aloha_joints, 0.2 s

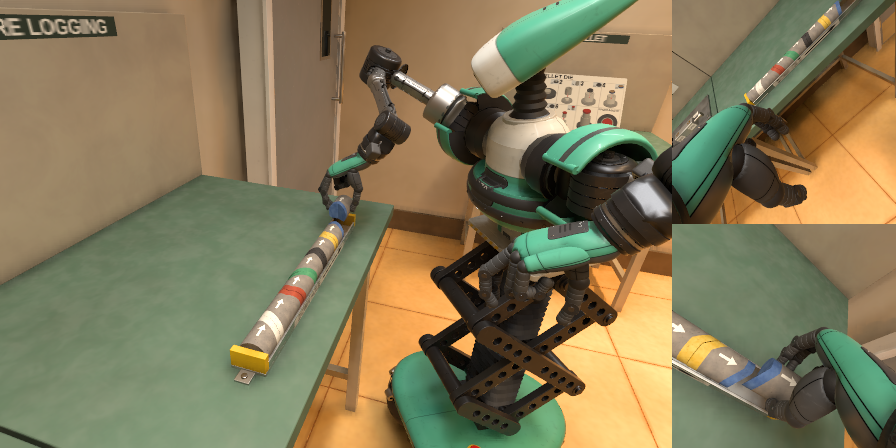R joints 135 41 -115 132 74 -89 118, 439 -120 75, -1 -1 -100, 87 -49 -1, 41, tips 15 18 124, 23 74 125, 6 74 125, -10 42 56, -22 42 51. L joints 92 125 -62 126 128 -72 -36, 319 400 162, -1 0 -100, -77 63 0, 68, tips 15 -5 125, 24 -88 126, 6 -89 125, -10 -40 66, -22 -39 59. Torso joints 180. Base. Camera 662 750 478, -21 -87 -45, -98 22 4
[1.600, 2.178, -1.083, 2.201, 2.232, -1.254, -0.626, 0.71, 0.015, -0.005, 0.125, 0.024, -0.088, 0.126, 0.006, -0.089, 0.125, -0.010, -0.040, 0.066, -0.022, -0.039, 0.059, 2.350, 0.713, -2.001, 2.304, 1.292, -1.559, 2.055, 0.43, 0.015, 0.018, 0.124, 0.023, 0.074, 0.125, 0.006, 0.074, 0.125, -0.010, 0.042, 0.056, -0.022, 0.042, 0.051, 0.180, 0.000, 0.000, 0.000]

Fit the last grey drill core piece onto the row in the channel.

[1.601, 2.178, -1.083, 2.202, 2.233, -1.254, -0.626, 0.71, 0.015, -0.005, 0.124, 0.024, -0.088, 0.126, 0.006, -0.088, 0.125, -0.010, -0.040, 0.066, -0.021, -0.039, 0.059, 2.339, 0.710, -2.006, 2.303, 1.275, -1.549, 2.053, 0.28, 0.017, 0.047, 0.116, 0.022, 0.059, 0.122, 0.006, 0.060, 0.121, -0.010, 0.042, 0.056, -0.021, 0.041, 0.052, 0.180, 0.000, 0.000, 0.000]
